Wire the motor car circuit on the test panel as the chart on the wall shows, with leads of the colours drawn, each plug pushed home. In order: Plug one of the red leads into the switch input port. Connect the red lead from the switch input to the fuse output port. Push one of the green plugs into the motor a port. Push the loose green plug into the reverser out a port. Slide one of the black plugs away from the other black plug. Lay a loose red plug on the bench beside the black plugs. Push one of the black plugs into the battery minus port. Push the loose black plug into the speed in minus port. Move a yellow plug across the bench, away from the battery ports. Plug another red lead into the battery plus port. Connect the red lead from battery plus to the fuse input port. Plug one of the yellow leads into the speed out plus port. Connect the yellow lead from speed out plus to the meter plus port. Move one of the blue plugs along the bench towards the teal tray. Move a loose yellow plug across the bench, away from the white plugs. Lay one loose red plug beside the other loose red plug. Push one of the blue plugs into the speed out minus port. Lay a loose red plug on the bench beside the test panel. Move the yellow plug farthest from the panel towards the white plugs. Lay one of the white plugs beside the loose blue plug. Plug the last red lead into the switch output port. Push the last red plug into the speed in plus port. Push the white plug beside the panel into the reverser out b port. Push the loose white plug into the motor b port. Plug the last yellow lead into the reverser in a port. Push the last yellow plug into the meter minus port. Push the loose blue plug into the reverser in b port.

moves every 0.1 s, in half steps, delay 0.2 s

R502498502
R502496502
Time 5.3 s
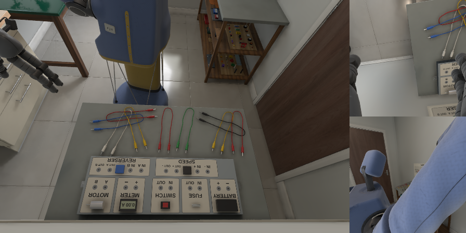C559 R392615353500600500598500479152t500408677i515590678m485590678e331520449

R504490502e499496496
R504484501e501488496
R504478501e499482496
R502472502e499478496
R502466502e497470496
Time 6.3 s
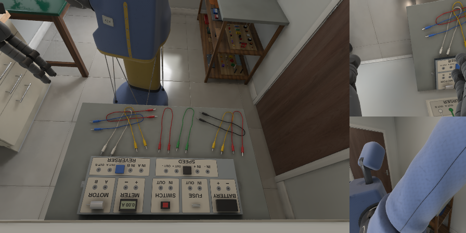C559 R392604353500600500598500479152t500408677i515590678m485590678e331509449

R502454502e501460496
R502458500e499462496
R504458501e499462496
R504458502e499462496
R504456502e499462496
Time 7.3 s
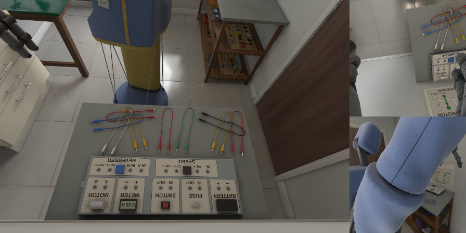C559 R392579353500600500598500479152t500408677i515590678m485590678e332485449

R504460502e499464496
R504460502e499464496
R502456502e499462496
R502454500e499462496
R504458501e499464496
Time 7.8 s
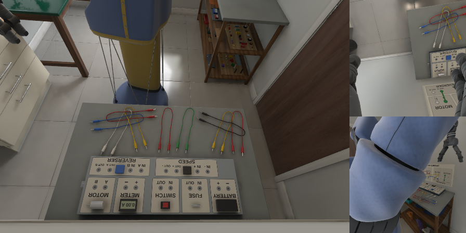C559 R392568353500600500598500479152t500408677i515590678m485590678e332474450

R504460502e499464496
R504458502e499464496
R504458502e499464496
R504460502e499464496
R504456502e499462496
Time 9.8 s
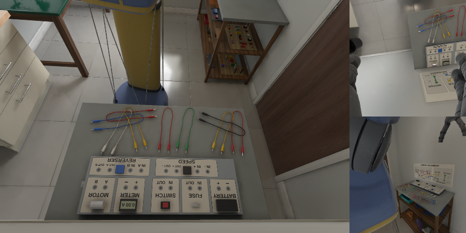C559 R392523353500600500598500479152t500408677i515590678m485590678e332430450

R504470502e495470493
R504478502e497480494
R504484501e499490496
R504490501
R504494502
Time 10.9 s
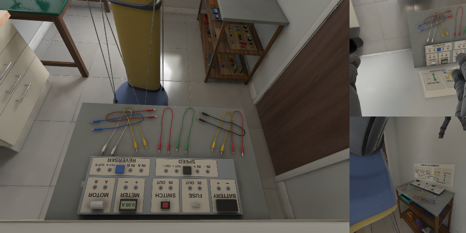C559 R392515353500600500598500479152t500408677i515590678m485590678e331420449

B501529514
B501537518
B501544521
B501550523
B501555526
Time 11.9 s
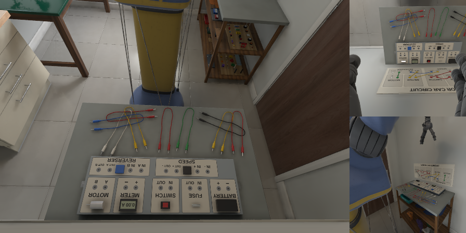C559 R461515339500600500600500494152t500408677i515590678m485590678e388420424

B501569533
B501568532
B501565531
B501562530
B501559528
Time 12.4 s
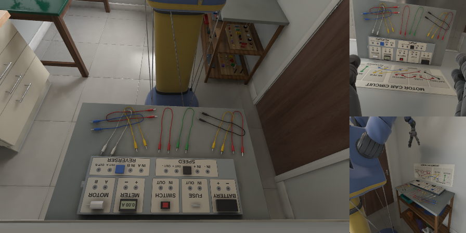C559 R515515335500600500600500505152t500408677i515590678m485590678e436420410

B501553525
B501546523
B501540520
B501533516
B500525512
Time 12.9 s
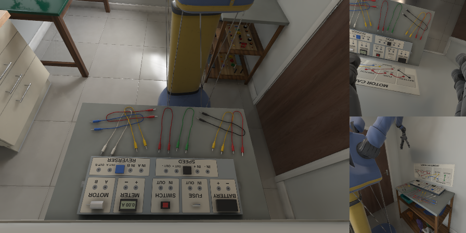C559 R570515337500600500599500517152t500408677i515590678m485590678e477420404

B500517508
B500509504
hold
hold
hold
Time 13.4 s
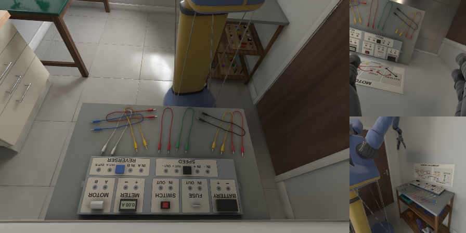C559 R589515340500600500598500521152t500408677i515590678m485590678e494420402

hold
hold
R505498505
hold
hold
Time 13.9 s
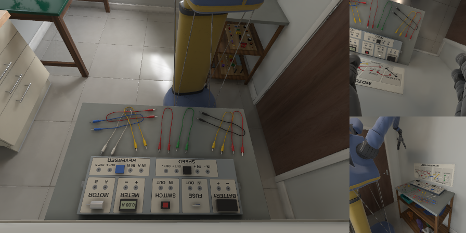C559 R588515339500600500598500521152t500408677i515590678m485590678e494420402

hold
hold
hold
hold
hold
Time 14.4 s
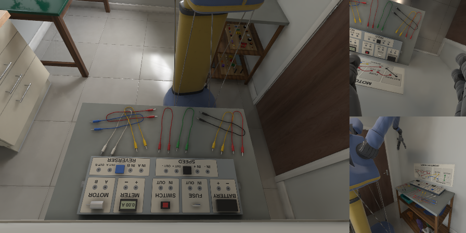C559 R588515339500600500598500521152t500408677i515590678m485590678e494420402

hold
R486522502t500505500i500495500m500495500
R467550502t500512500i500488500m500488500
R451574502498504500500t500511500i500489500m500489500e445536473
R443586503496508499500t500510499i500490499m500490499e439540472
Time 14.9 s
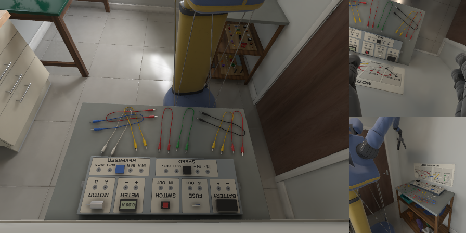C559 R587517339500600500598500521152t500410677i515589678m485589678e492421401

R439594504494512501500t500507499i500490499m500489499e437544470
R439598504492518501500t500506500i500489500m500489500e437548470
R439600504490522503500t500506500i500488500m500488500e439550472
R439598504490522503500t500507500i500488500m500487500e443550476
R437600504490524501500t500508500i500488500m500488500e443552476
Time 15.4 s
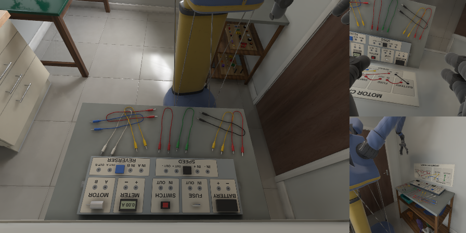C559 R572539339499600497599501513124t500425676i515571678m485571678e476431394

R437598504488524500500t500508500i500488500m500488500e444552479
R435598504488526500500t500508500i500488499m500488498e448552479
R437598504486526500500t500509500i500488494m500488493e450556477
R437598504486526498500t500510500i500488489m500488488e452558478
R437598504486526498500t500510500i500487484m500487485e452560480
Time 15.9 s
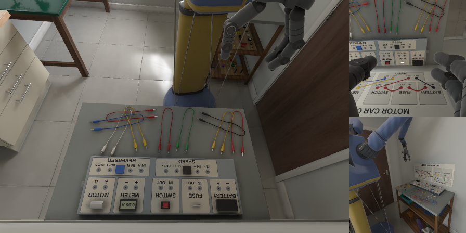C559 R552571338496599486599502487091t500437677i515551678m485550677e461445388

R437598504486526498500t500510498i500489488m500489489e456564478
R437600504486526498500t500512491i500490494m500490495e456566478
R437598504486524496500t500512486i500490499m500491499e454570482
R437598504486524496500t500512485i500493500m500494500e454574484
R433600503486522496500t500510490i500494499m500494499e453580486
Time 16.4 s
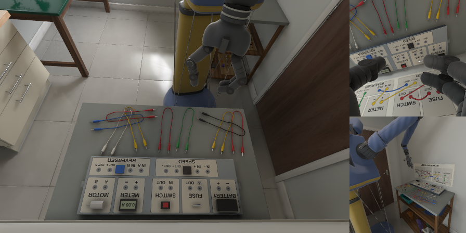C559 R536596338494597477594497465058t500452675i515532661m485532661e450461382

R435600502486520496500t500508496i500495500m500495500e453582488
R437600502486520496500t500506499e451582492
R435602504488518496500t500505500i500498500m500498500e452586496
R439600504492512499500t500507500
R447594501496506499500t500503499i500499499m500499499e442594509
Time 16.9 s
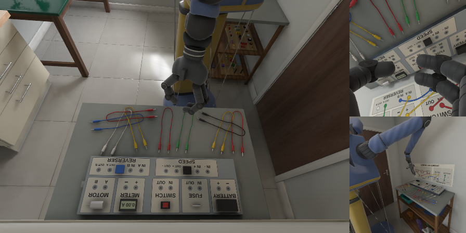C559 R516627337492594466582488445028t500470658i515521660m485521660e439481378

R458588501t500504498i500496498m500496498e435608516
R473580503498500500500t500501500i500499500m500499500e439612518
R488564502t500503499i500498499m500498499e456598514
R498548502t500501501i500502501m500502501e470572512
R502526502t500501501e483546508
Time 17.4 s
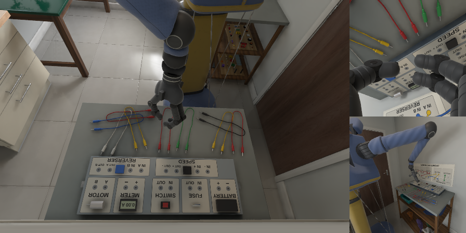C559 R503654337490593464579485440019t500477657i515518659m485518659e426507379

Re487522508
hold
hold
hold
hold
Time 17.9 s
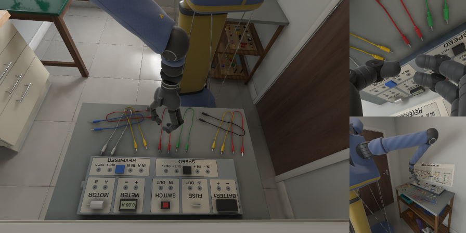C559 R502661337490593463579485440020t500478658i515520660m485520660e422517380

R504496502
R506494503
hold
hold
hold
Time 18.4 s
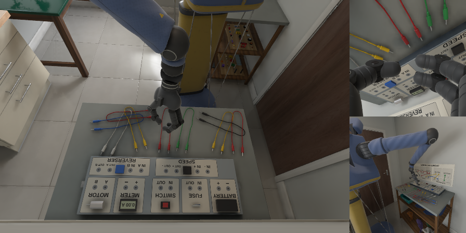C559 R503661337490593463579484440020t500478658i515520660m485520660e423517380

R502520500e489538505
R502546498e481574510
R500564498e483582508
R501570496e494566501
R502568496e495566505
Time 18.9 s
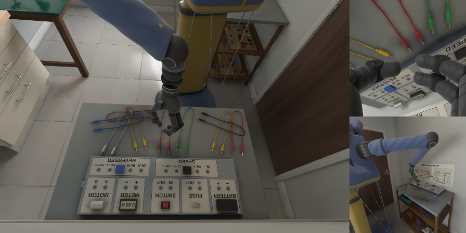C559 R503667337490593464579485440020t500478658i515520660m485520660e421524380

R504562499e486576516
R502554502e481572522
R500542502e488550517
R500522502
hold
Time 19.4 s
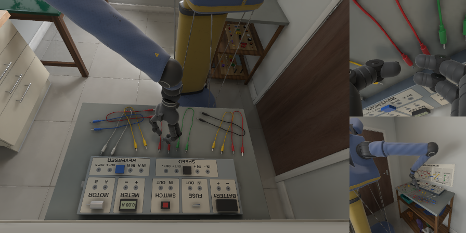C559 R503684335490593464579485440020t500478658i515520660m485520660e421543381

hold
hold
hold
R502500502
R500502498
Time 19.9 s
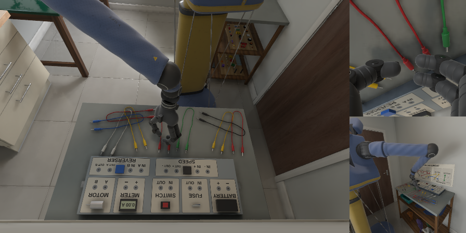C559 R503687335490593463579484440020t500478658i515520660m485520660e420545382

R499504496500498500500
R499504494
R497504494
R497502494
R497504496
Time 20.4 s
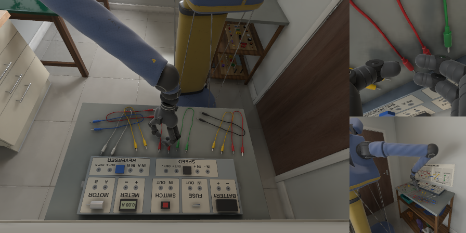C559 R503689334491593463579484441020t500478658i515520660m485520660e420546382

R499504496500498500500
R499504496
R497504496
R497504494
R497504494
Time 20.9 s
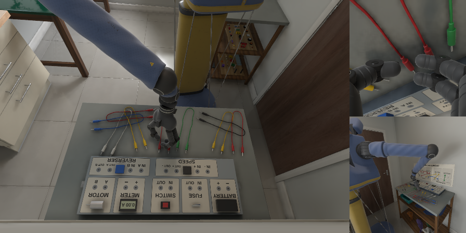C559 R501691332491593463580485442020t500478658i515520660m485520660e420547382

R499504496498498500500
R499504496
R499504496
R499504496
R497504496
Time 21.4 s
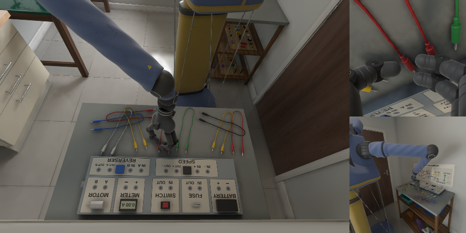C559 R500693330492592463580484442020t500478658i515520660m485520660e419548382

R497502496
R499502494
R499504494
R499504496
R499502496
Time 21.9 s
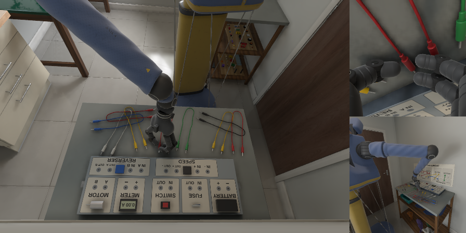C559 R499695328492592463580484442020t500478658i515520660m485520660e420549382

R502496502
hold
hold
hold
hold
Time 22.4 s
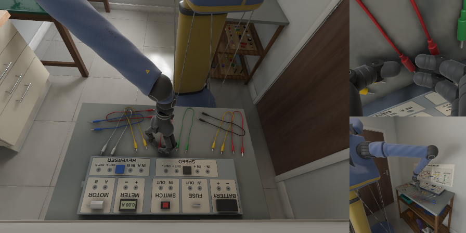C559 R499696327492592463580484442020t500478658i515520660m485520660e420549382

hold
Rt500501500i500499500m500499500
Rt500505500i500495500m500495500
R502498502
Rt500504500i500495500m500495500
Rt500503500i500495500m500495500
